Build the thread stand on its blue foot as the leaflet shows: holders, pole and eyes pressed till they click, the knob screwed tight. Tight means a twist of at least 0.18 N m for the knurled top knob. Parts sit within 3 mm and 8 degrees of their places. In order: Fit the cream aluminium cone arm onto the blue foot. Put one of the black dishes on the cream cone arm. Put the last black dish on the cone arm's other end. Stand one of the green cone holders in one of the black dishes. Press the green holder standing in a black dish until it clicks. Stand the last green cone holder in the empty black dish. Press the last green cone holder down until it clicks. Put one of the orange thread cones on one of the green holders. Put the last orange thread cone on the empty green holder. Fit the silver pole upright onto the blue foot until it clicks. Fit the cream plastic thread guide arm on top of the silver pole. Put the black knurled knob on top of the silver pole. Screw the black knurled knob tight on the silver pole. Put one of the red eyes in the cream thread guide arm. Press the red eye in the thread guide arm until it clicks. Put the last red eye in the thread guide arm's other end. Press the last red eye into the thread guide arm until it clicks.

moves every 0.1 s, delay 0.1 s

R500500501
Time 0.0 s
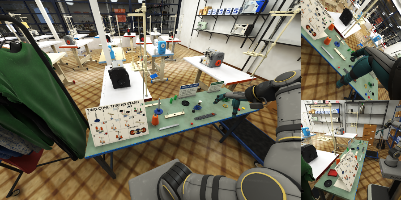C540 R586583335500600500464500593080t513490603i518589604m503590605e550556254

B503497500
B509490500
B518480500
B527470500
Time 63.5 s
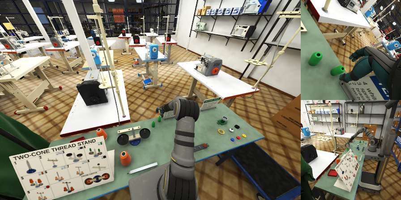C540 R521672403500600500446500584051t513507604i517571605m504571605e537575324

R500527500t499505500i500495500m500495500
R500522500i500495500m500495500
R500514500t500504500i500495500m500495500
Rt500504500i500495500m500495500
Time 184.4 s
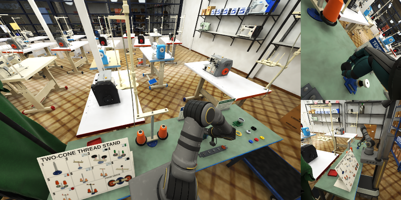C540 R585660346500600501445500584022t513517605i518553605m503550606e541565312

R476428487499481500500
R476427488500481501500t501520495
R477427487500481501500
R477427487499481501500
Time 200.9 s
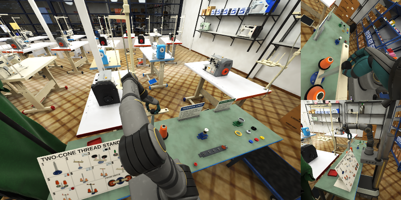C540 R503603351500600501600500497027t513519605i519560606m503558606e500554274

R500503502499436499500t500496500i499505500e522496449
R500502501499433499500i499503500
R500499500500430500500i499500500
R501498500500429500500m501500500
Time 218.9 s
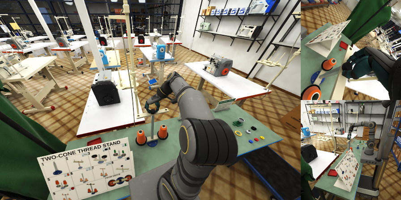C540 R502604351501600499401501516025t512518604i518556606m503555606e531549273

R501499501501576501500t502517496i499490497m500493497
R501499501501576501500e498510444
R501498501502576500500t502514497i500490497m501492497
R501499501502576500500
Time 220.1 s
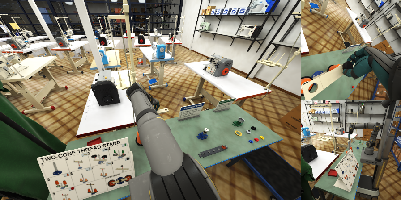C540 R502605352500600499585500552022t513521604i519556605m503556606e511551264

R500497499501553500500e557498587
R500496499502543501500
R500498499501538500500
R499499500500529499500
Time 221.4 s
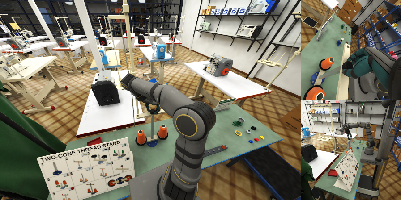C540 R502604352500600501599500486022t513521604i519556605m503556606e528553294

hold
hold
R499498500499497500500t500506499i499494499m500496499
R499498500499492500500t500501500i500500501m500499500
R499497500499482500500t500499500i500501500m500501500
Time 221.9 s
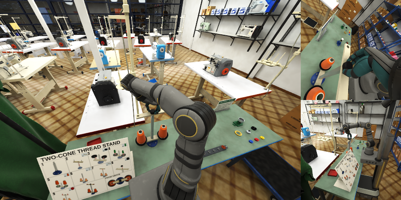C540 R502604352500600501599500488023t513521604i519557606m503557606e528552293

R499497499499473501500t500498500i500501500m500502500
R499498499499466500500t500498500i500501499m500502499
R500500500499457500500t500497500i500502499m500502499e446497421
R500500501499447499500t499496500i500505499m500506499
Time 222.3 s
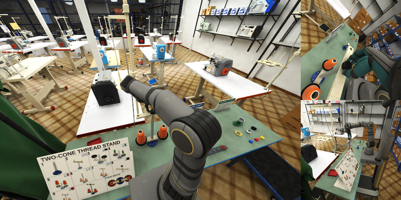C540 R502604351499600500598501521029t514518604i519560606m503559606e519549278

R500498502500438500500i499505499m500505500
R501495502501433500500m500503500
R502495501502430501500i499500500
R502496501502430501500
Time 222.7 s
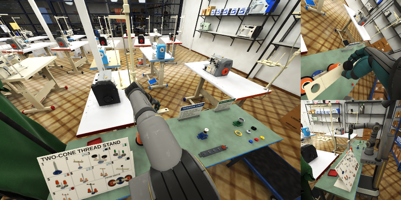C540 R502604352500600498563501577036t513515604i518565605m503564605e512552256

R502497501502430501500
R502498502501430500500
R502499502501430500500
R502500502501430500500
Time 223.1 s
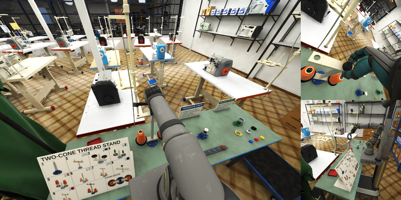C540 R502603351499600499493501600036t513515604i518564605m503564605e525553250

R502501503501430500500e535494526
R501501503501429500500
R501501503502429500500
R501500502502429501500
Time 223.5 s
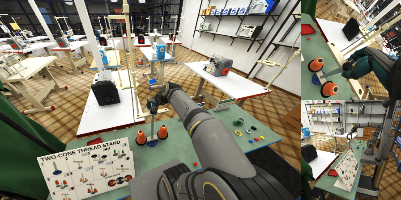C540 R502603351501600498427502568036t513515604i518564605m503564605e534551259

R501499502502429501500
R500499502501429501500
R500499502501429501500
R500500502500430501500
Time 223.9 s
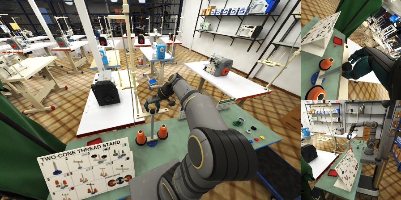C540 R502603352501600500400501500036t513515604i518564605m503564605e528549277

R500501501500430501500
R500502500499430501500
R500502500499441501500
R500501500499461501500
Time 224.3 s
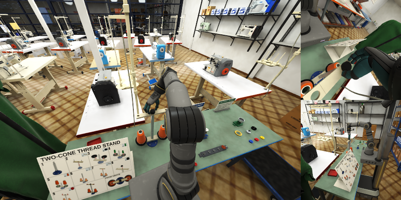C540 R502604352501600501426501433036t513515604i518564605m503564605e518553293

hold
hold
hold
hold
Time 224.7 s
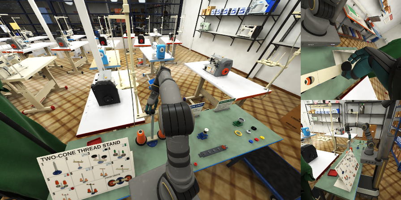C540 R502604352500600500438500421036t513515604i518564605m503564605e516554296

hold
R501500501500502500500t500505500i500495500m500495500
R501500501500504500500
R501500501500508500500t500505500m500495500
R500500500500515500500t500501500i500495500m500495500
R500500500500532500500t500499500m500495500
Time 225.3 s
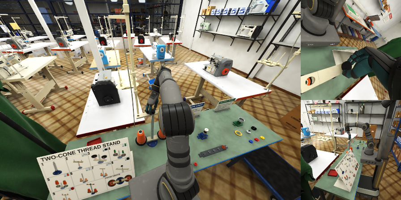C540 R502604352500600500434500424027t513519605i518559605m503558605e517553295

R500500500500550500500i500501500m500495500
R501499500500565500500i500502500m500494500
R501499500500572500500t501506499i500496499m500498499
R500499500500575501500t502517496i499488497m501495497
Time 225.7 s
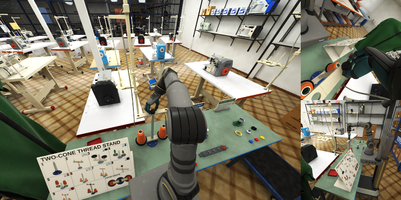C540 R502604352501600500406501467026t512518605i518559605m503554606e524550283

R501500500500576501500t503526492i499482495m501492496
R500499500500576501500t503528490i499482494m501489495
R500499500501576501500
R500499500501576501500t505527491
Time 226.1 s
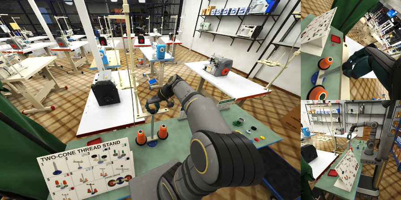C540 R502604352501600498411502545022t511521604i518556605m504555605e534550263

R500499500502576500500
R500499500502576500500m500488495
R500499500502576499500e452506474
R500499500502576499500
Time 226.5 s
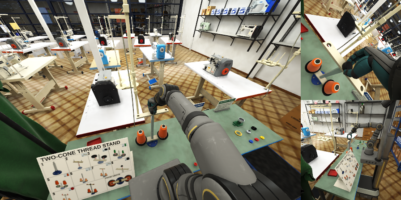C540 R502604351500600498472501596021t510521604i518556605m504555605e527552250

R500499500501576499500
R499499500501576499500t506526490i499481493
R499499500501577499500
R499500500501577499500
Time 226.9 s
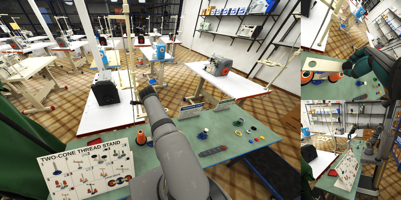C540 R502604352499600499549501587021t511522604i518556605m504555606e513552254

R499501500500575498500e508488574
R499499500500565499500
R499497500501553500500e556498589
R500497501502544501500
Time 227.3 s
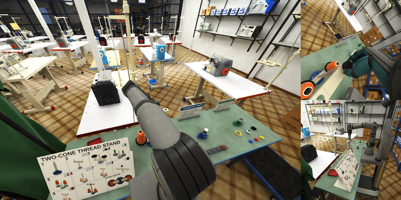C540 R502605352500600499596500529021t512522604i519557605m504555605e519549278

R500498501501538500500
R499499501500528499500
hold
R499499501499508499500
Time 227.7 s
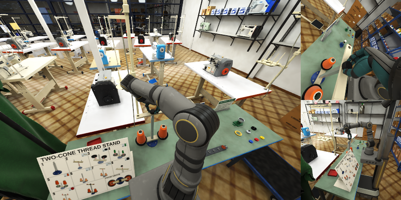C540 R502604351500600501600500491021t513522604i519557605m504555605e528552293

hold
hold
hold
R500498501500497500500t504520493i498483494m500490496
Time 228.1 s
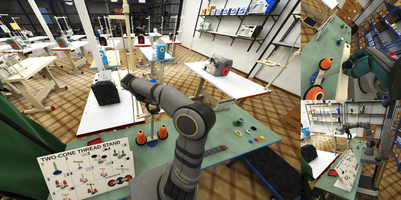C540 R502604352500600500599500486021t513522604i519557605m504555605e528553295

R500498501500491500500t502508498i499494498m500496499e495496487
R500497500500477501500t500499500i500501500m500501500
R499498500499462501500i501501500
R499498500499448500500t499499500i501501500m500502500e449493413
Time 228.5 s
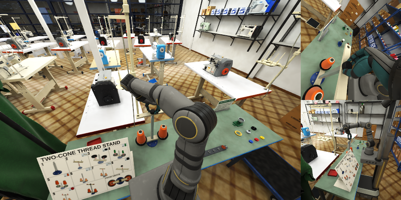C540 R502604351499600501600501499025t513521604i518559606m503557606e525550286

R499499501500439499500t499498500i501501500m500502500
R500498502501433499500t499495500i500504500m500506500
R501495502501431500500t500495500i499505499m501507499
R501495502502429501500
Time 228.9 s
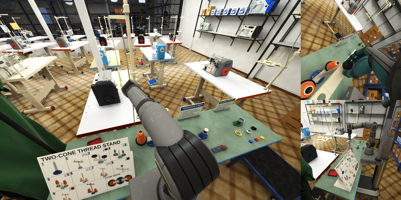C540 R502604352500600499581501558031t512518604i519563606m503561606e513551260

R502496501501429501500i499500500m500502499
R502498501501429501500m500499500
R502498502501430500500
R502499502502430500500
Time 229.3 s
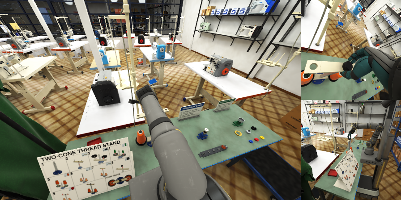C540 R502603351499600498519502598036t513515604i518564605m504564605e522553250

R502500502502430500500
R502501502501430500500e534494527
R501501502501430500500
R501500503501430500500
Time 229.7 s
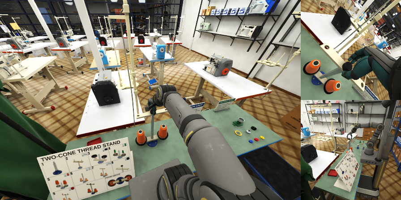C540 R502603351500600498447501585035t513515604i518564605m504563605e534551256

R500500503501429501500
R501499503501429501500
R500499502501429501500
R500499502501429501500
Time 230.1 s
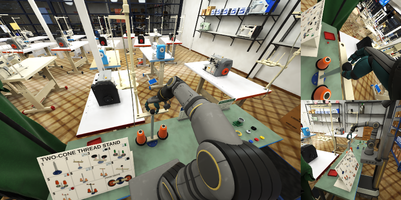C540 R502603351501600498403501526035t513515604i518564605m504563605e530549273

R500500501501429501500
R500502501500429501500
R500502500499430501500
R500502500499443501500
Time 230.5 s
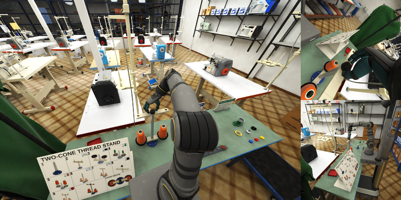C540 R502603352501600501412502453035t513515604i518564605m504563605e519552291

R500501500499463501500
R501500500499482501500
R501500500
hold
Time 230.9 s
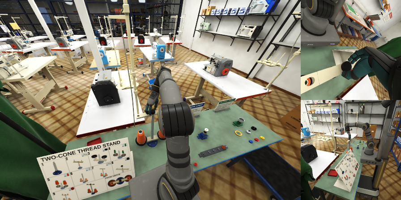C540 R502604352500600500438500422035t513515604i518564605m504563605e516554296

hold
Ri500499500
R500500501500502500500t500505500i500494500m500495500
R500500501500505500500
R500500500500509500500i500494500m500495500
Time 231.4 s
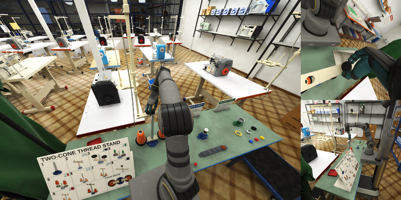C540 R502604352500600500438500421031t513517604i518560606m504561605e516554296

R500499500500515500500t500501500i500494500m500495500
R500499500500532500500t500499500i500499500m500495500
R501499500500550500500m500495500
R501500500500565500500m500495500
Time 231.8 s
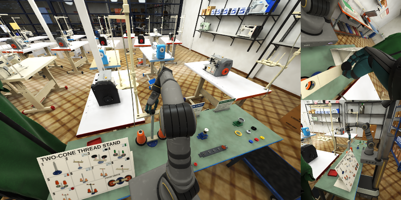C540 R502604352501600500423500436026t512517604i518557606m504555605e519552291

R501500500500572500500t501507499i500493498m500499499
R501500501500575501500t502518496i499487496m500496497
R501499501500576501500t503527492i499481494m500492496
R501499501500576501500t504528490i499481493m500490496
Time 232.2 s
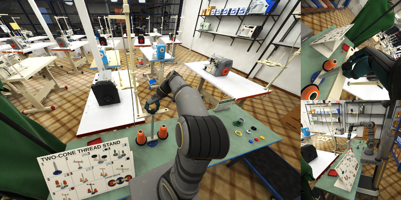C540 R502604352501600499400501506023t511519604i518555605m504555605e530549273

R500499500501576501500
R500499500501576500500t505526491
R500499500502576500500i499480493
R500499500502576500500m501489496
